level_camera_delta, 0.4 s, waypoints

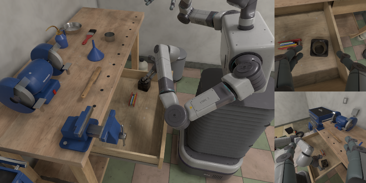R 112 381 1004, -54 43 -72, -79 3 61, 126, tips 0 -75 146, 12 74 147, -12 74 147. L 74 799 940, -48 85 22, 42 0 91, 91, tips 0 53 145, 12 -55 147, -12 -55 147. Camera 918, 0 71 70, 100 0 0

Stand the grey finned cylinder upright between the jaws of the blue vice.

R500500500 L480556506500501500494t500499500i500505500m500505500
